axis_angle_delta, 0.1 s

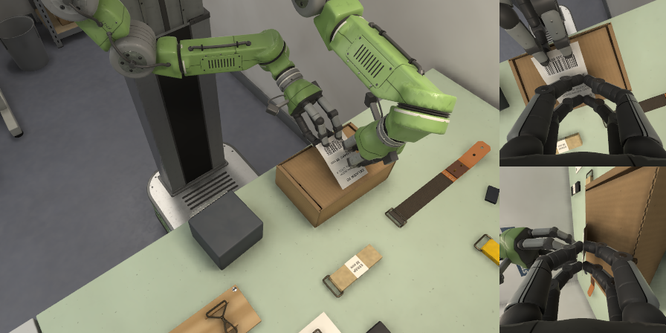R 486 102 131, 93 -3 -38, -38 1 -93, 0, tips 18 -4 146, 18 7 145, -18 5 146, -18 -6 146. L 557 121 131, -36 11 -92, 37 93 -3, 0, tips 18 7 145, 18 -6 146, -18 -5 146, -18 8 146. Base. Camera 821 -357 785, -47 34 -81, 59 81 -1

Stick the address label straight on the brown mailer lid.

right position: -0.1 0.0 -1.0; rotation: 0.04 1.00 0.00 1.8; thumb: 0.0 1.1 -0.6; index: 0.0 -1.2 -0.6; middle: 0.0 -1.6 -0.8; ring: 0.0 1.5 -0.7
left position: -0.5 -1.2 -1.4; rotation: -0.77 -0.64 0.00 0.4; thumb: 0.0 -0.3 -0.1; index: 0.0 0.4 -0.2; middle: 0.0 0.4 -0.1; ring: 0.0 -0.4 -0.1
base: 0.0 0.0 0.0
